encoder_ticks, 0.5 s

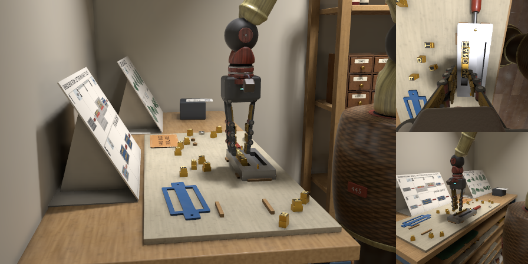R joints 20 10 31 109 0 30 89, 467 -156 916, 0 0 -100, -94 33 0, 26. Torso joints 240. Base. Camera 1088 714 1197, -48 -85 -22, -87 50 -1
2275,2162,2403,3287,2051,2385,3061,26,240,0,0,2048

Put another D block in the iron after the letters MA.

2410,2232,2367,3182,2055,2457,2594,26,240,0,0,2048
